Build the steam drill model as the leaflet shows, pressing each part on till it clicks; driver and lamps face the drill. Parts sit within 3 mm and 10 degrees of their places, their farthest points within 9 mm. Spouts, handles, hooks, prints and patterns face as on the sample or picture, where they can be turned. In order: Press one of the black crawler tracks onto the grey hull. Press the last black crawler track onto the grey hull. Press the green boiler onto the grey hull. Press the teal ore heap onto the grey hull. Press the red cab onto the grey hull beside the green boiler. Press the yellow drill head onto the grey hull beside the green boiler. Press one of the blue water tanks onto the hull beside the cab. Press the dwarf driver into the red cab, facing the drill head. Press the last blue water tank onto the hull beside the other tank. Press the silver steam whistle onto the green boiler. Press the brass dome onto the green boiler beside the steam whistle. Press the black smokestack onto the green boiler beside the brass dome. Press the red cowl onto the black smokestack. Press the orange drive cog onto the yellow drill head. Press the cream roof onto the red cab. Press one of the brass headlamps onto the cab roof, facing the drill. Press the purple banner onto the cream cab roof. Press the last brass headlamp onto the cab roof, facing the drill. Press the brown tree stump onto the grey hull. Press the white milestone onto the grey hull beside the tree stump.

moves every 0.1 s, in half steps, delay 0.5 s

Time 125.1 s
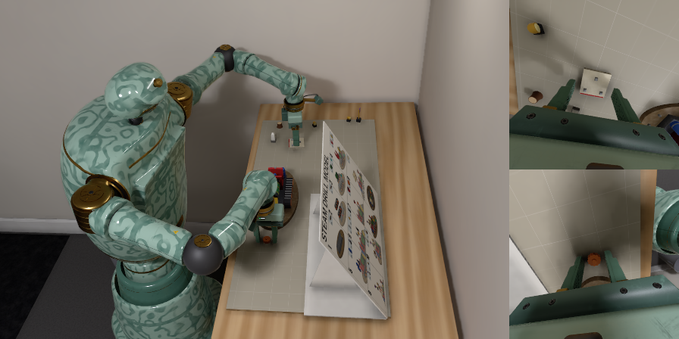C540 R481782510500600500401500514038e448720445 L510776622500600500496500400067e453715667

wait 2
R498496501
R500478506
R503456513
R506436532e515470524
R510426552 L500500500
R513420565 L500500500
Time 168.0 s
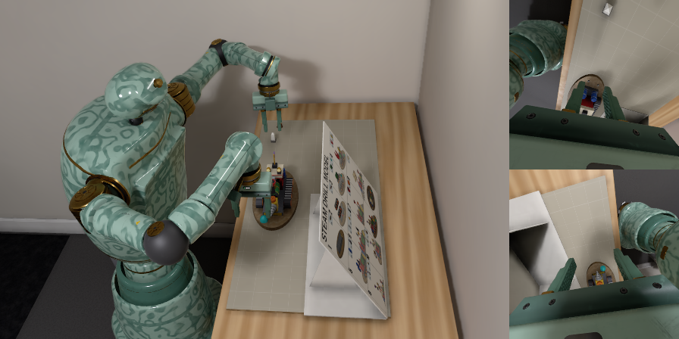C540 R475736490500600500401500513070e435693431 L491751603500598482600500501034e448711669

L509550603513492500500e471510506
L507548579510494499500
L503544553508496501500
L501532528
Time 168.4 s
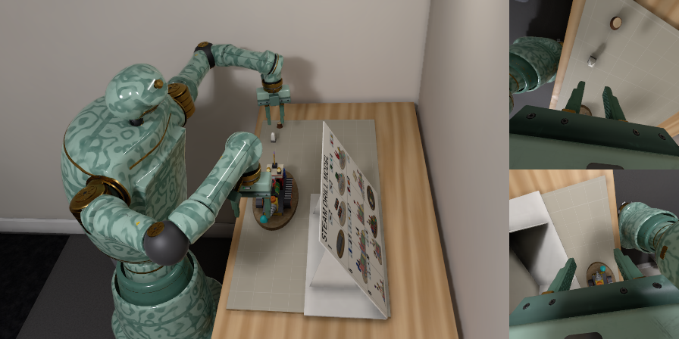C540 R475736490500600500401500513070e435693431 L493760624501599489600500506034e435715674

L499518511
L498508501
hold
hold
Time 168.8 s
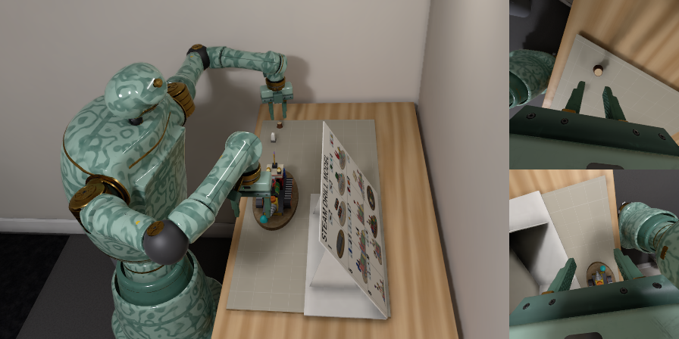C540 R475736491500600500401500513070e435693431 L496770646500600497599500512034e428717675

hold
hold
L499512498
L500524497
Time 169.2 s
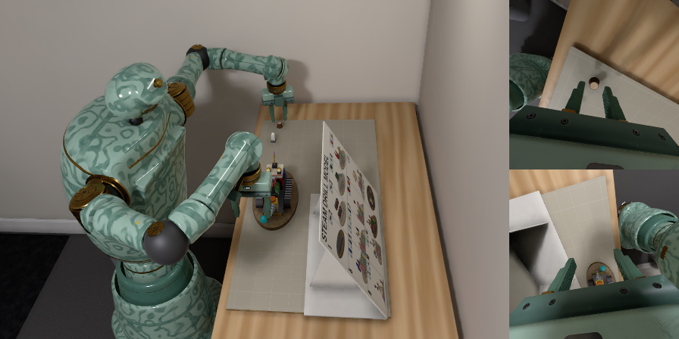C540 R475736490500600500401500513070e435693431 L496776651500600500599500513034e428717675

L499524498
L500516500
L500510500
L500506500
L497504500
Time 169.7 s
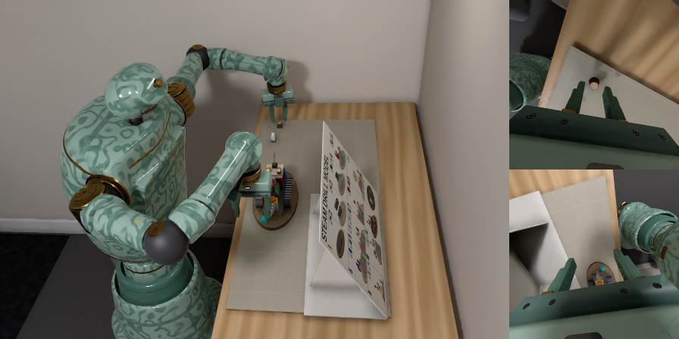C540 R475736490500600500401500513070e435693431 L496777651500600500599500513034e428717675

hold
hold
L500498500500500500466
hold
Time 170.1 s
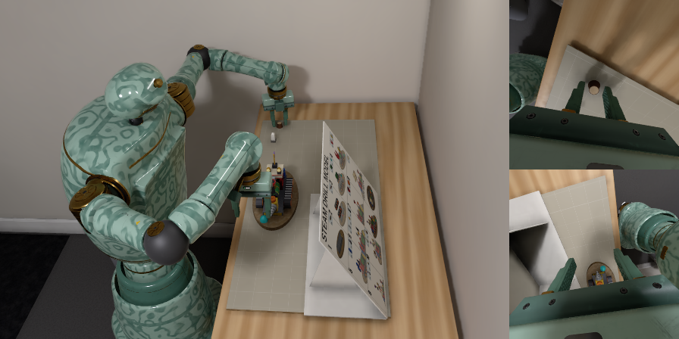C540 R475736490500600500401500513070e435693431 L497781651500600500599500513034e429717675

hold
hold
hold
hold
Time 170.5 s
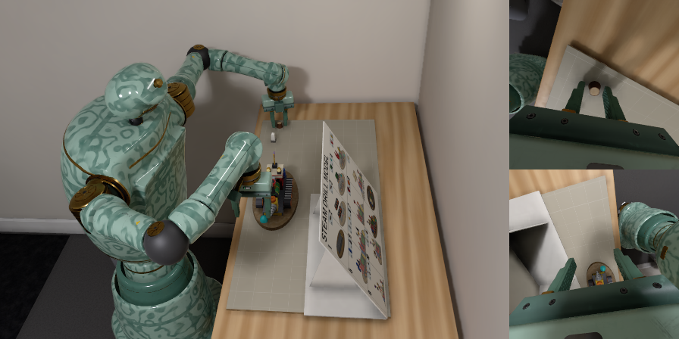C540 R475736490500600500401500513070e435693431 L496782651500600500599500513034e429717675

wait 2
L500496500
L500478497
L500458487
L499450459
L500452429
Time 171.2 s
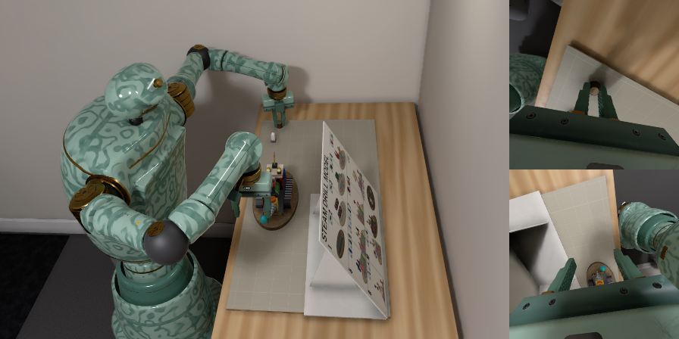C540 R475736490500600500401500513070e435693431 L496781651500600500599500513016e429717675

L503466408
L503484395
L502494391
L500500389
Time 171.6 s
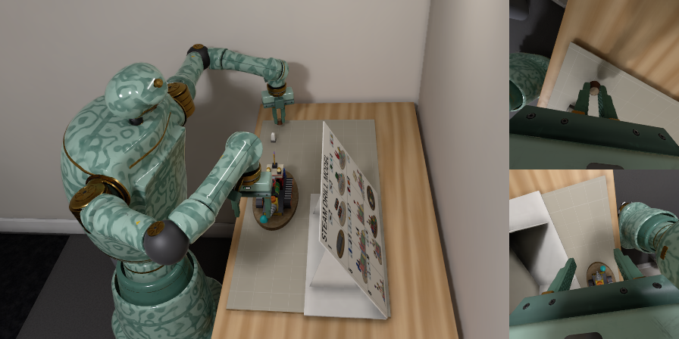C540 R475736490500600500401500513070e435693431 L496776649500600500599500513016e429717675

L500502389
L502502391e584490460
L503502390e586486450
L502502391e585482443
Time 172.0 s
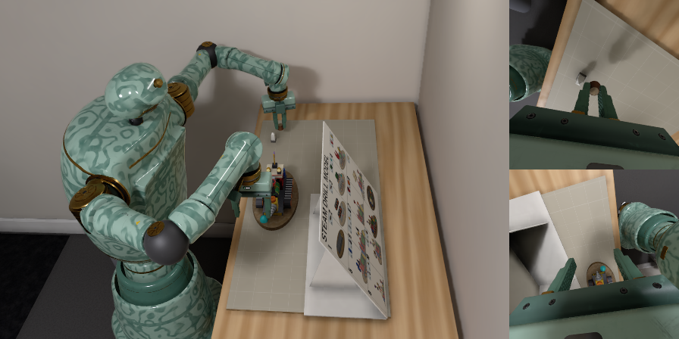C540 R475736490500600500401500513070e435693431 L497770629500600501599500513016e438714673

L500508395
L502512407
L501518431
L501520457
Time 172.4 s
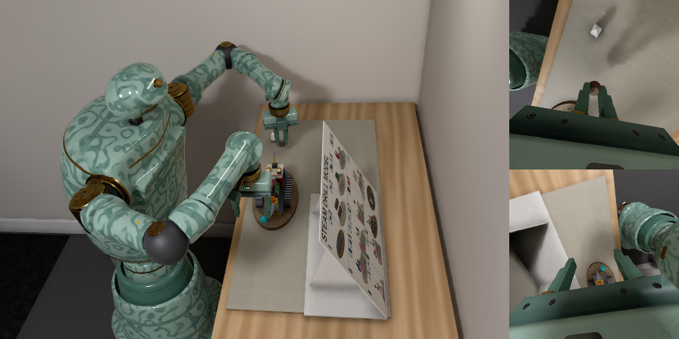C540 R475736490500600500401500513070e435693431 L497770605500600501599500513016e455713666

L499520480
L499514496
hold
hold
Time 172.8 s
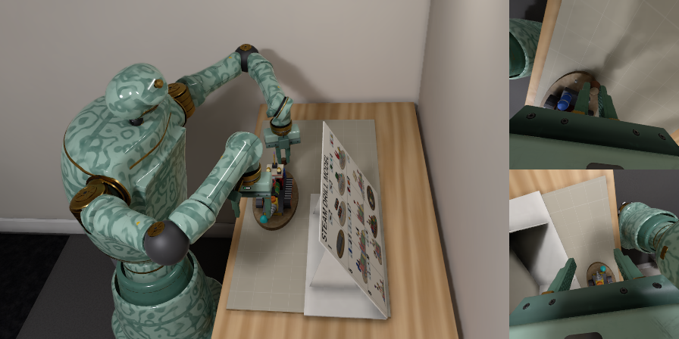C540 R475736490500600500401500513070e435693431 L498772585500600501599500513016e473710652

L500500500
hold
hold
hold
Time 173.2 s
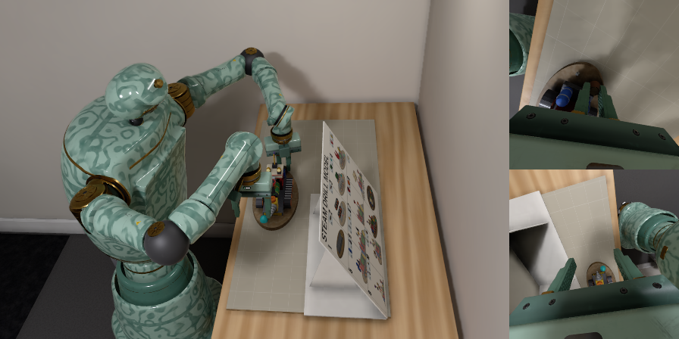C540 R475736490500600500401500513070e435693431 L498776580500600500599500513016e477711648

L498502501
L498506501
L500510500
L500510500
L500508500
L500508500
L500510500
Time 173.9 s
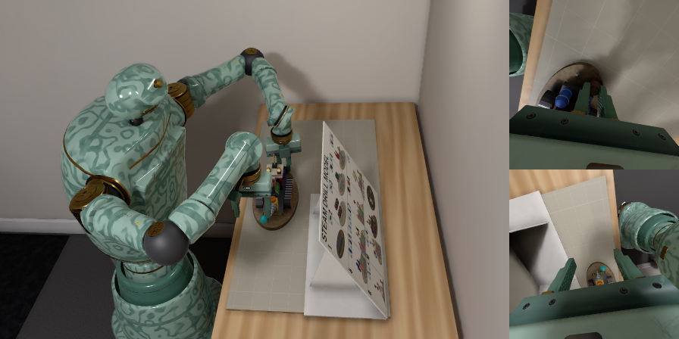C540 R475736490500600500401500513070e435693431 L498777580500600500599500513016e477711648

L500512500
L500518500
L500522500498500501500
L500528500
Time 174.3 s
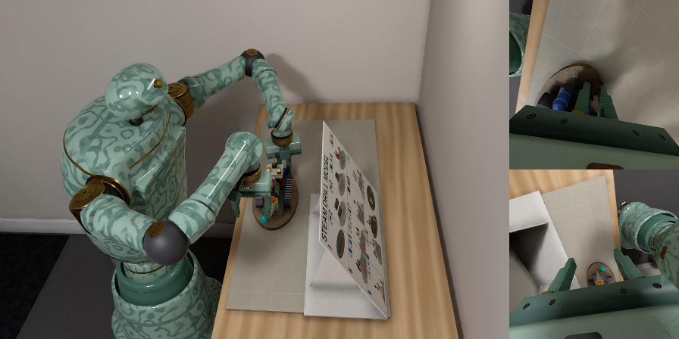C540 R475736490500600500401500513070e435693431 L498778580500600500599500513016e477712648

L500532500
L500534500
hold
hold
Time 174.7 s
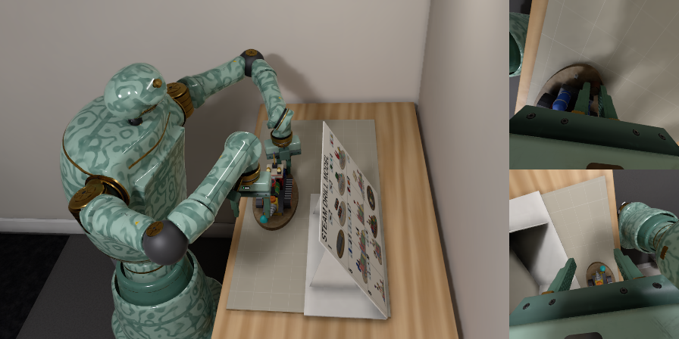C540 R475736490500600500401500513070e435693431 L498779580501600500599499513016e477712648

L500518500
L500504500
L500502500
L500502500500500500511
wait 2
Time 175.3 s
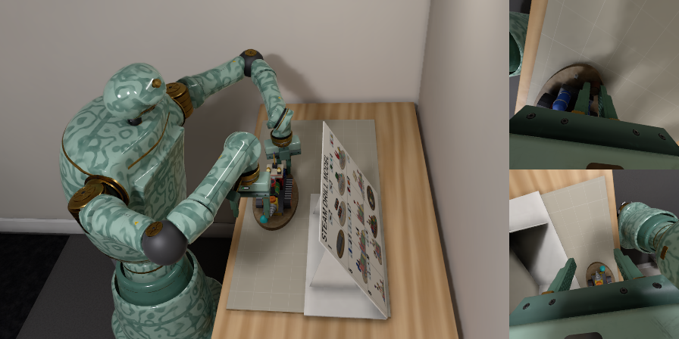C540 R474736490500600500401500513070e435693431 L498779580501600500599499513016e477713648

hold
hold
L497498500
L499494498
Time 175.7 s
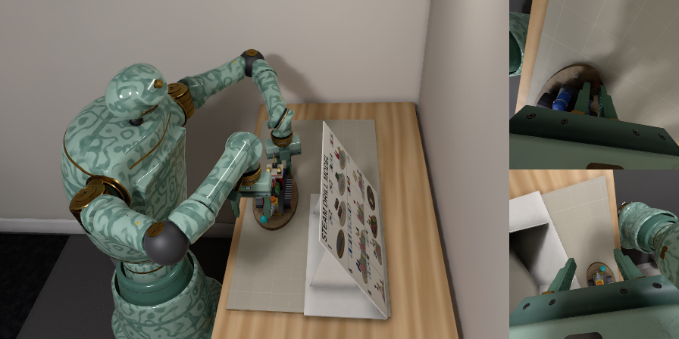C540 R475736490500600500401500513070e435693431 L498779580500600500599500513027e477713648

L500474500
L500452506
L493446535497506500500
L488450569494512500505
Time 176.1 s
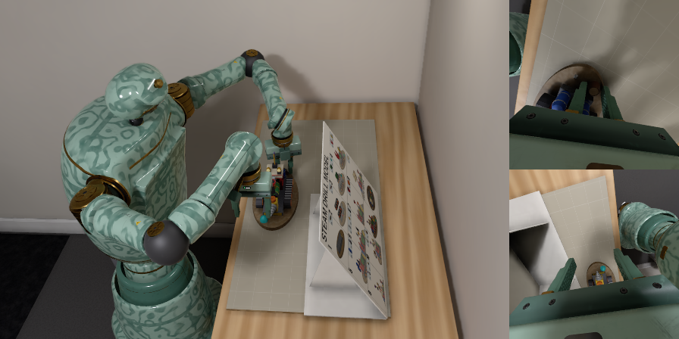C540 R475736490500600500401500513070e435693431 L498779580500600500599500513027e477713648

L485466597492516499500
L483480609489520499500
L481490613490522501500
L481494613490522501500
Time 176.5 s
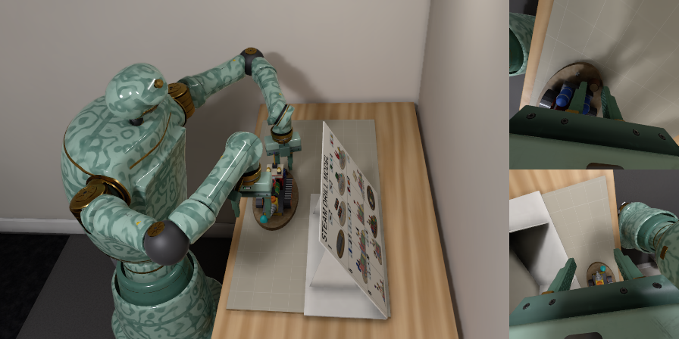C540 R475736490500600500401500513070e435693431 L498774580500600500599500513027e476710649

L480500612488522502500
L482504605490520501500
L485512581493516501500e435516516
L490520553497510503500e462514508
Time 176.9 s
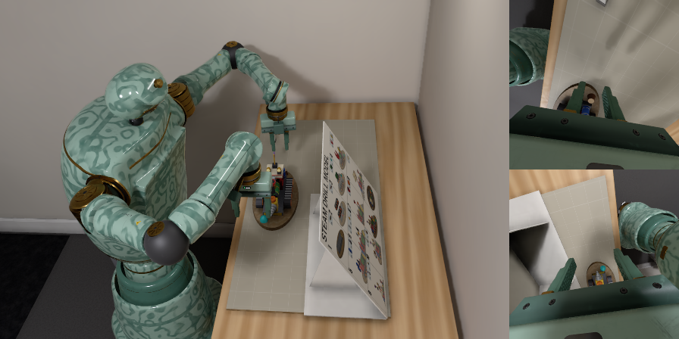C540 R475736490500600500401500513070e435693431 L495766598500600493600500501032e458711664

L495520525498506501500
L498516510
hold
L500502500
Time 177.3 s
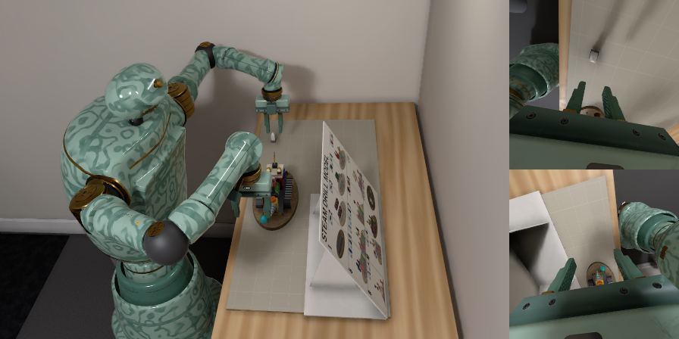C540 R475736490500600500401500513070e435693431 L491766622498599484599499485032e434715674

hold
hold
hold
L499522498500498500500
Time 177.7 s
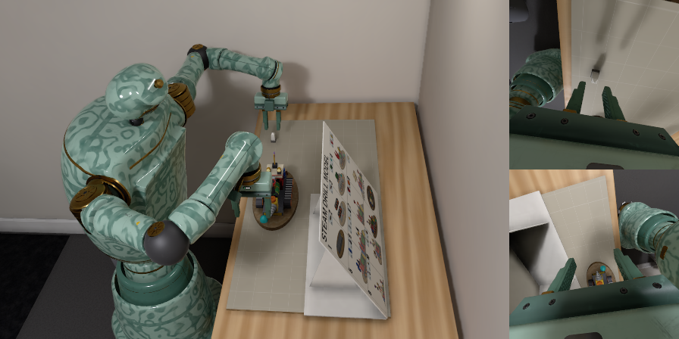C540 R475736490500600500401500513070e435693431 L490769629496598482598500480032e429717675

L499544498
L499550498
L499544498
L498530501
L498516501
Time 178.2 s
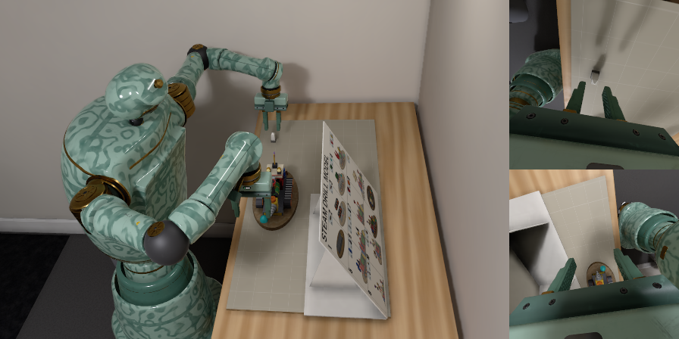C540 R475736490500600500401500513070e435693431 L490770629497598483598500480032e429717675

hold
hold
hold
L500498500500500500468
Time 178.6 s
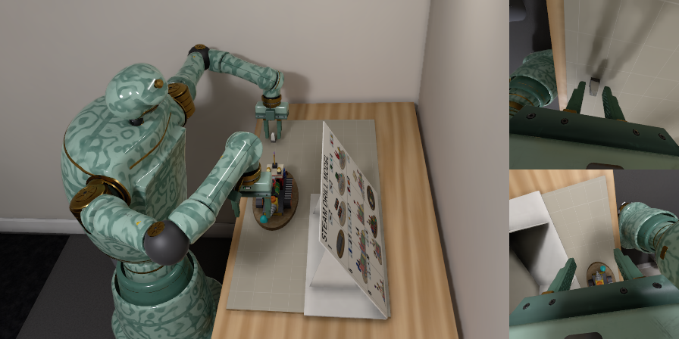C540 R475736490500600500401500513070e435693431 L490780629496598483598500481032e430717675

hold
hold
hold
hold
hold
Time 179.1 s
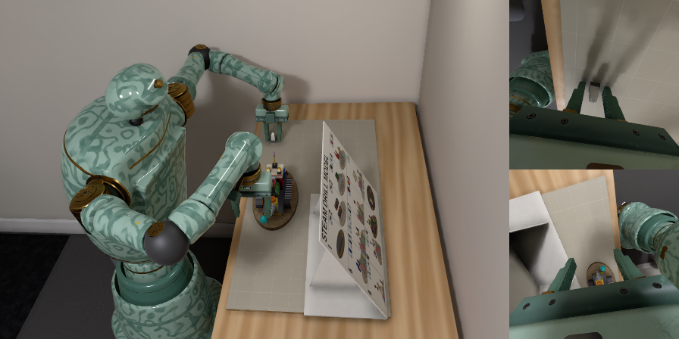C540 R475736490500600500401500513070e435693431 L490782629497598483598500481032e430717675

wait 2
L498490494
L498476486
L499468464500498500500
L498470436500496500500
L497476410
L498482399500498500500
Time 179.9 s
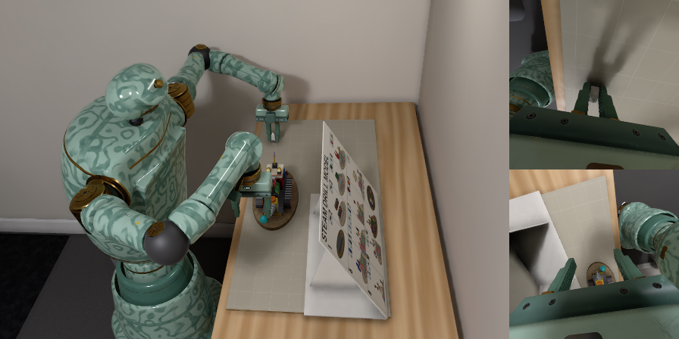C540 R475736490500600500401500513070e435693431 L490782629497598483598500481017e430717675

L497486395500496500500
L497488395
L497492400497496500500e583482461
L496498406
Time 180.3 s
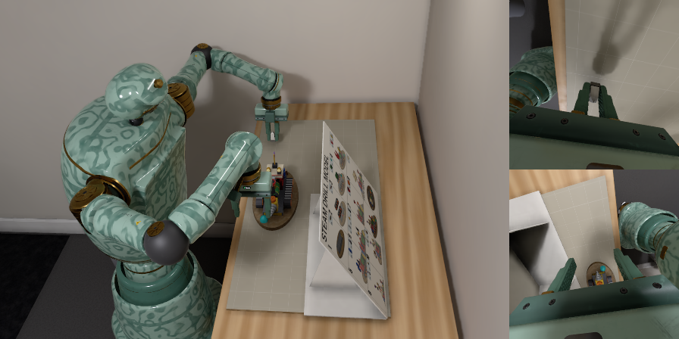C540 R475736490500600500401500513070e435693431 L490777623497598483598500482017e434716674

L496504425
L497514450500498500500
L499516474
L499514490
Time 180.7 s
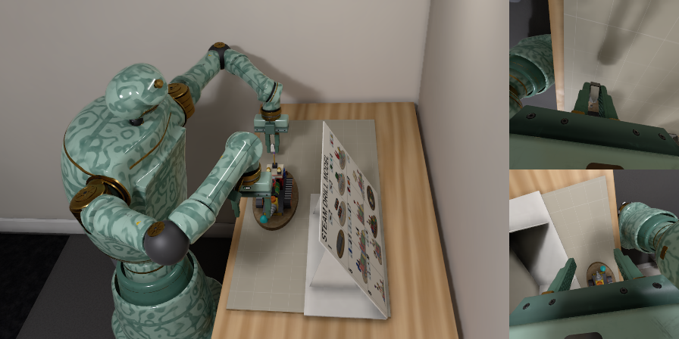C540 R475736490500600500401500513070e435693431 L489773599497599484599500485017e451714668

L499510498
hold
hold
hold
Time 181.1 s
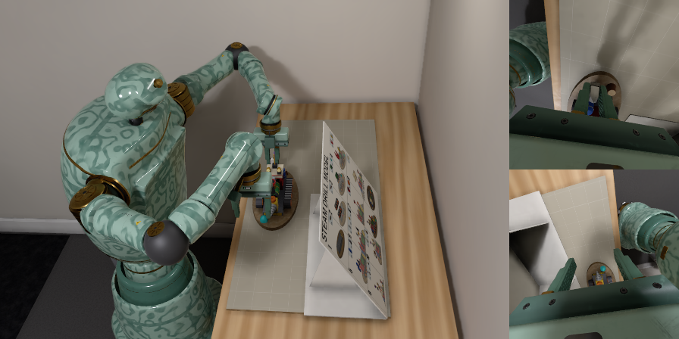C540 R475736490500600500401500513070e435693431 L489774583498599483599500486017e465711659

hold
hold
L500502500
L500506500500498500500
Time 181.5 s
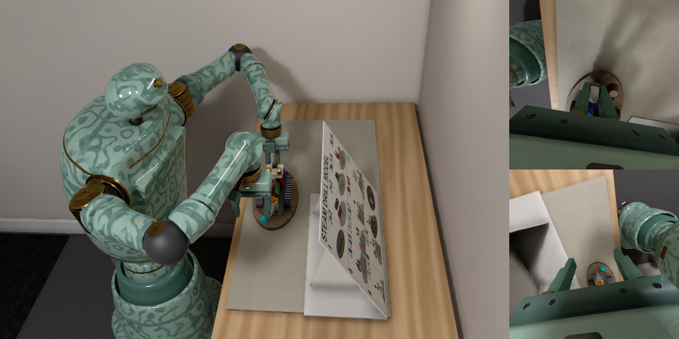C540 R475736490500600500401500513070e435693431 L489777581498599483599500487017e466712658

L498508501
L498508501
L500508500
L500508500
L500510500
L500512500
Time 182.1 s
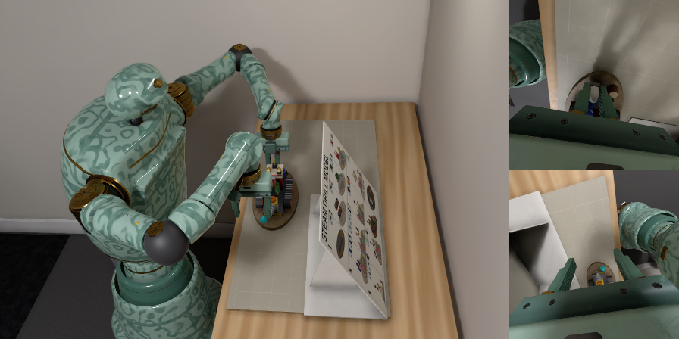C540 R475736490500600500401500513070e435693431 L489778581498599483599500488017e466712658

L500516500
L500520500
L498526501
L498530501
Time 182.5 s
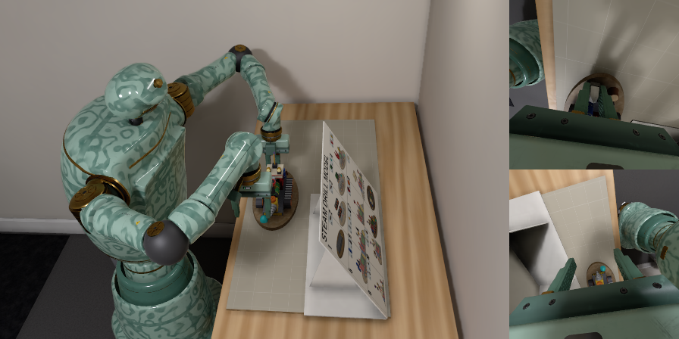C540 R475736490500600500401500513070e435693431 L489779581498598483599500488017e466712658

L498528501
hold
hold
L498514501
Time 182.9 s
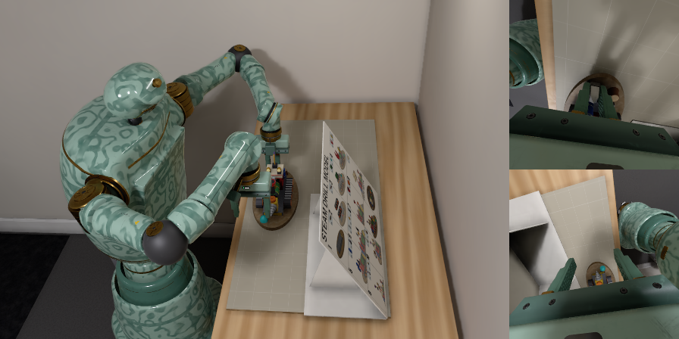C540 R475736490500600500401500513070e435693431 L489780581498598483599499488017e466713658

L498504501
L498502501
L498502501500500500510
hold
hold
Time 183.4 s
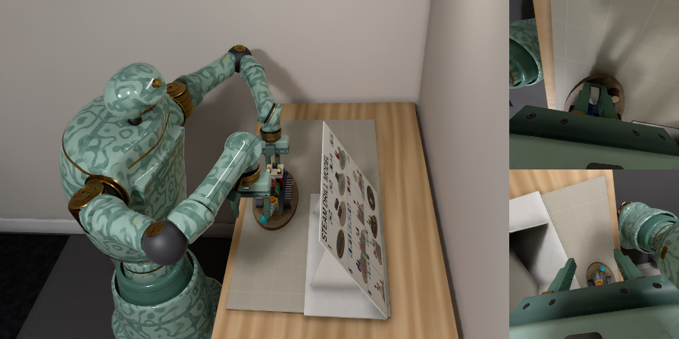C540 R475736490500600500401500513070e435693431 L489780581499598482599499488017e466713658

hold
hold
hold
L501498502
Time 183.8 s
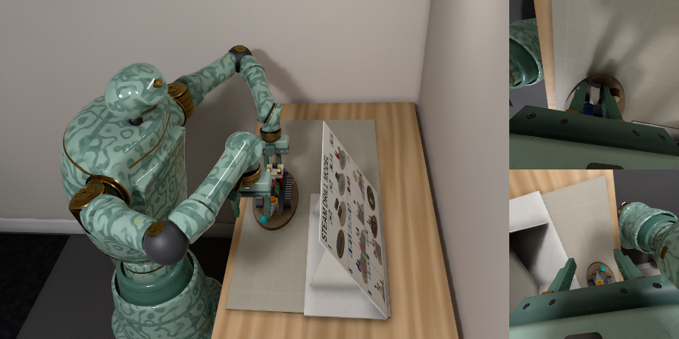C540 R475736490500600500401500513070e435693431 L488780581499598482599499488027e466713658

L501480502
L501458502
L498436510
L496420520500500500540
L495412534501500502540
L495410546501500502538
L494412552
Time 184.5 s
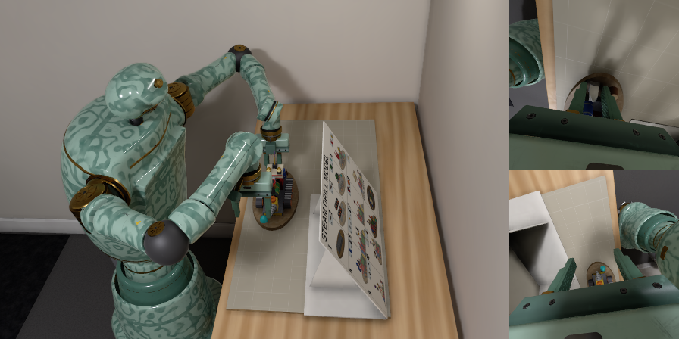C540 R475736490500600500401500513070e435693431 L489777582498598482599500488027e466713658

L493414553
L494420552
L495430546
L496446535
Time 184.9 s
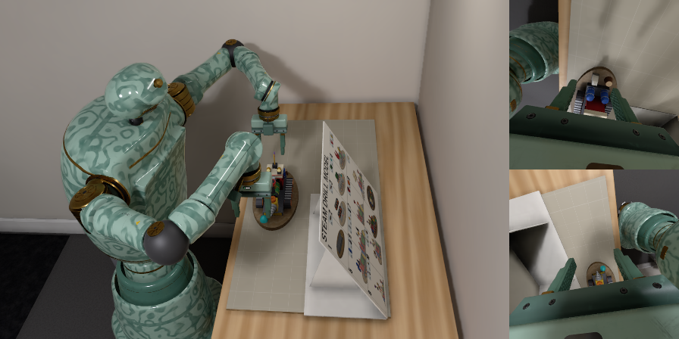C540 R475736490500600500401500513070e435693431 L488760587498598483599500488070e461709662

L497464524
L499482511
hold
hold
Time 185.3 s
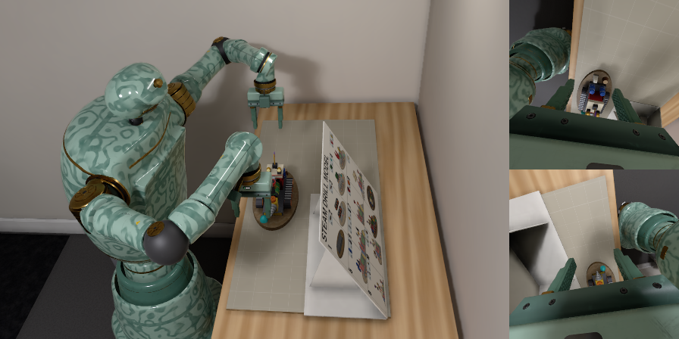C540 R475736490500600500401500513070e435693431 L487742598498598482599500488070e453708667

hold
hold
hold
hold
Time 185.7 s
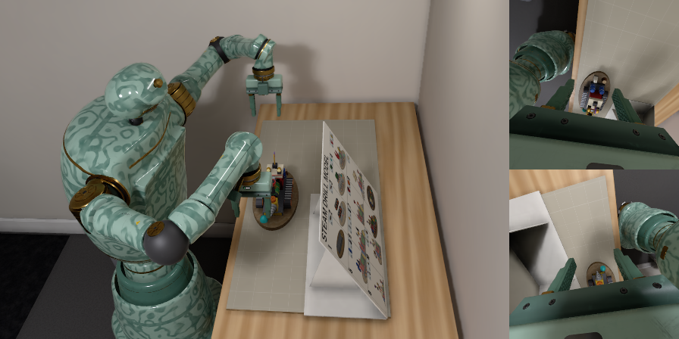C540 R475736490500600500401500513070e435693431 L487736603498598483599500488070e450708668

hold
hold
hold
hold
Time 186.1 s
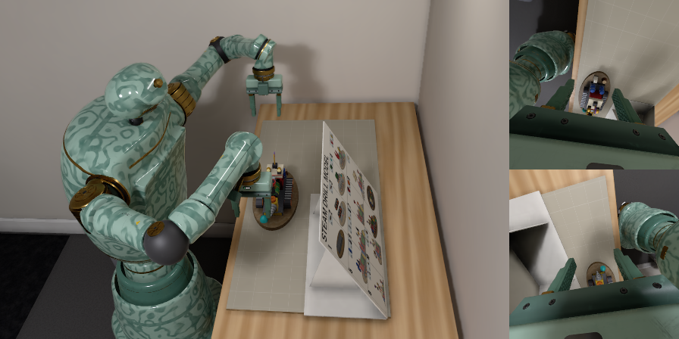C540 R475736490500600500401500513070e435693431 L487736603498599483599500488070e450708668

hold
L498498501
hold
hold
